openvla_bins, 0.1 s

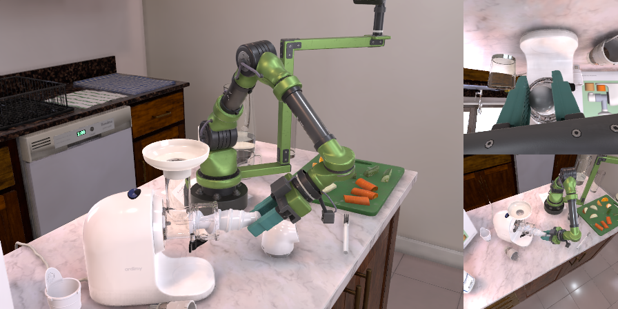R 48 146 996, -78 59 23, 12 49 -87, 30. Camera 1674, -1 -94 -35

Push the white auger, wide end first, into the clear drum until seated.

121 128 127 132 129 129 1
